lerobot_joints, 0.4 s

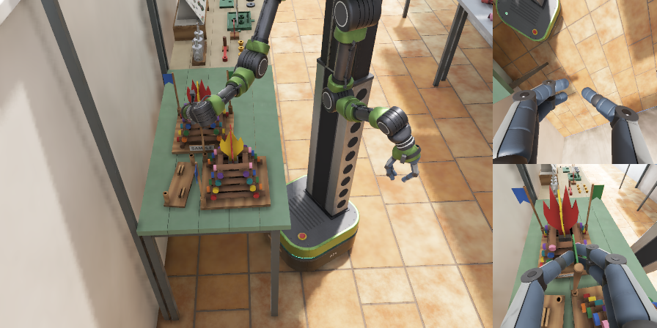R joints -28 31 62 -62 -108 -156, 531 -144 1115, -51 -67 -53, -82 56 9, 0, tips 0 -7 144, 12 6 146, -12 5 146. L joints 80 -12 129 -23 -84 -147, 100 562 1083, 0 0 -100, -46 89 0, 20, tips 0 19 145, 12 -17 146, -12 -18 147. Torso joints 818. Base. Camera 1063 1195 2203, -34 -62 -71, -85 52 -4
{"right_j1.pos": -27.7, "right_j2.pos": 31.2, "right_j3.pos": 62.3, "right_j4.pos": -61.9, "right_j5.pos": -108.3, "right_j6.pos": -155.8, "right_grip.pos": 0, "right_thumb_x.pos": 0.0, "right_thumb_y.pos": -7.2, "right_thumb_z.pos": 144.3, "right_index_x.pos": 11.5, "right_index_y.pos": 6.4, "right_index_z.pos": 145.7, "right_middle_x.pos": -11.5, "right_middle_y.pos": 5.3, "right_middle_z.pos": 146.3, "left_j1.pos": 80.0, "left_j2.pos": -12.0, "left_j3.pos": 129.0, "left_j4.pos": -22.8, "left_j5.pos": -83.7, "left_j6.pos": -147.1, "left_grip.pos": 15, "left_thumb_x.pos": 0.0, "left_thumb_y.pos": 18.9, "left_thumb_z.pos": 145.0, "left_index_x.pos": 11.5, "left_index_y.pos": -17.4, "left_index_z.pos": 146.3, "left_middle_x.pos": -11.5, "left_middle_y.pos": -18.0, "left_middle_z.pos": 146.7, "t1.pos": 817.6, "forward.pos": 0.0, "left.pos": 0.0, "turn_left.pos": 0.0}

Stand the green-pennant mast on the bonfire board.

{"right_j1.pos": -27.6, "right_j2.pos": 31.3, "right_j3.pos": 61.7, "right_j4.pos": -61.2, "right_j5.pos": -107.9, "right_j6.pos": -155.3, "right_grip.pos": 0, "right_thumb_x.pos": 0.0, "right_thumb_y.pos": 11.0, "right_thumb_z.pos": 135.0, "right_index_x.pos": 11.5, "right_index_y.pos": -8.7, "right_index_z.pos": 138.5, "right_middle_x.pos": -11.5, "right_middle_y.pos": -12.9, "right_middle_z.pos": 137.2, "left_j1.pos": 80.0, "left_j2.pos": -12.0, "left_j3.pos": 129.0, "left_j4.pos": -22.8, "left_j5.pos": -83.7, "left_j6.pos": -147.1, "left_grip.pos": 16, "left_thumb_x.pos": 0.0, "left_thumb_y.pos": 19.0, "left_thumb_z.pos": 144.9, "left_index_x.pos": 11.5, "left_index_y.pos": -17.5, "left_index_z.pos": 146.2, "left_middle_x.pos": -11.5, "left_middle_y.pos": -18.1, "left_middle_z.pos": 146.7, "t1.pos": 817.6, "forward.pos": 0.1, "left.pos": 0.1, "turn_left.pos": 0.0}
